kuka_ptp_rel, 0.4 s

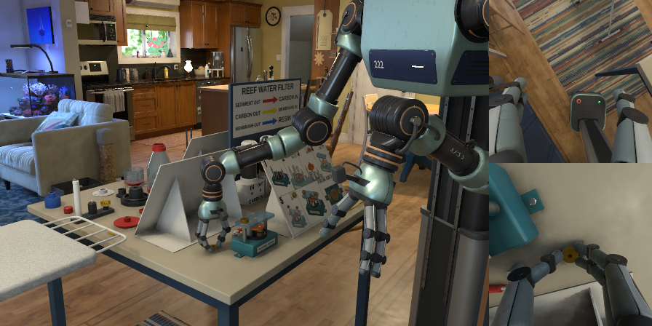R joints 15 12 57 13 -73 -23, 461 -343 819, 0 0 -100, 96 28 0, 16, tips 0 -19 145, 12 13 147, -12 14 146. L joints -17 -1 137 -1 -100 89, 369 243 1062, 34 0 -94, 0 -100 0, 126, tips 0 75 145, 12 -74 147, -12 -74 147. Torso joints 916. Base. Camera 749 845 1386, -30 -92 -25, -95 31 1

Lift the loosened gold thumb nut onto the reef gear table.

R: PTP_REL {A1 -0.71, A2 0.29, A3 2.70, A4 0.33, A5 -2.10, A6 0.93}
R: GRIP(25.8)
R: SET_thumb({thumb_x 0.0, thumb_y -8.9, thumb_z 1.4})
R: SET_index({index_x 0.0, index_y 10.3, index_z 1.0})
R: SET_middle({middle_x 0.0, middle_y 10.9, middle_z 1.4})
